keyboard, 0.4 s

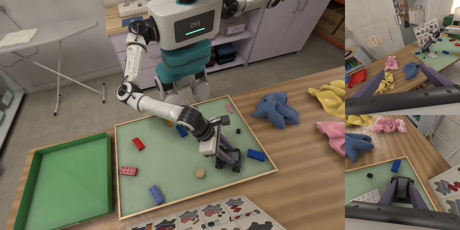R 168 610 244, 59 79 -15, -24 0 -97, 45. L 483 265 745, 0 55 -84, -99 13 8, 128. Base. Camera 674, -8 80 59, 100 9 0

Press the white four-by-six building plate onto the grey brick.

R> a5 r28 w5 e2 z36
